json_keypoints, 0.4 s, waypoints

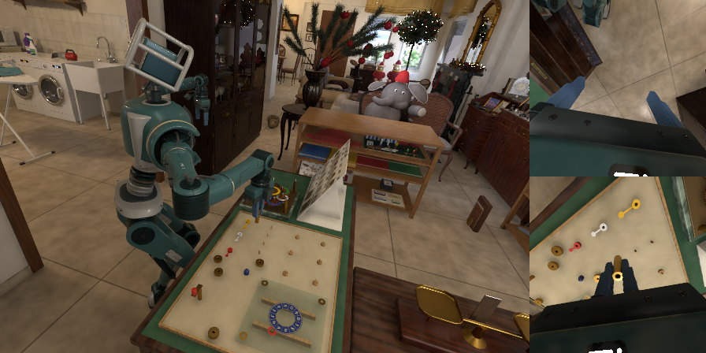R 284 -395 134, 0 0 -100, 90 44 0, 15. L 300 360 242, -1 0 -100, -9 100 0, 110. Base. Camera -107 -1097 714, 44 76 -47, 88 -46 9
{"right": {"points": [283.5, -394.5, 254.0, 268.1, -402.6, 133.9, 299.5, -387.3, 134.0]}, "left": {"points": [300.4, 360.4, 361.9, 293.9, 424.8, 241.8, 305.3, 295.3, 242.0]}, "base": [0.0, 0.0, 0.000]}

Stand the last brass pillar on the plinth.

{"right": {"points": [323.5, -254.6, 284.3, 313.8, -257.5, 164.3, 333.5, -252.1, 164.3]}, "left": {"points": [300.3, 360.5, 362.2, 293.9, 424.9, 242.1, 305.3, 295.4, 242.4]}, "base": [-0.2, 0.0, 0.000]}
